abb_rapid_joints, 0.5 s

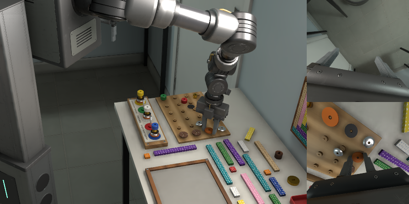R joints 66 51 -120 82 -39 -9 -58, 422 -451 28, 0 0 -100, -1 -100 0, 32. L joints 38 -6 -6 64 -3 -103 11, 633 172 171, 0 0 -100, 0 100 0, 110. Torso joints 889. Camera -801 -832 1010, 73 37 -57, 48 -88 3
T_ROB_R: MoveAbsJ [66.0,50.8,-120.4,82.1,-39.4,-8.5,-58.1], vmax, fine, tool0;
T_ROB_R: g_MoveTo 32.3;
T_ROB_L: MoveAbsJ [38.4,-5.6,-6.0,64.4,-2.9,-103.1,11.0], vmax, fine, tool0;
T_ROB_L: g_MoveTo 110.0;
Set_torso [889.3];

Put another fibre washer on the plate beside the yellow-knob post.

T_ROB_R: MoveAbsJ [68.5,52.6,-119.9,86.4,-42.1,-9.9,-56.7], vmax, fine, tool0;
T_ROB_R: g_MoveTo 0.0;
T_ROB_L: MoveAbsJ [38.3,-5.6,-6.0,64.5,-2.9,-103.2,11.0], vmax, fine, tool0;
